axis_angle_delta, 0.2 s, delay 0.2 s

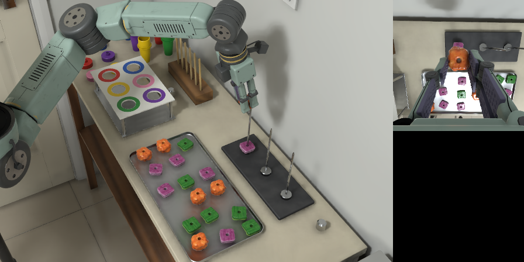R 815 28 214, 24 4 -97, 20 -98 0, 34. Base. Camera 421 -857 1049, 21 68 -70, 95 -30 -1

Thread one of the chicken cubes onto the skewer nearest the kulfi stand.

position: 1.4 0.3 -0.7; rotation: 0.33 -0.71 0.63 0.1; gripper: 3.2
base: 0.0 0.0 0.0
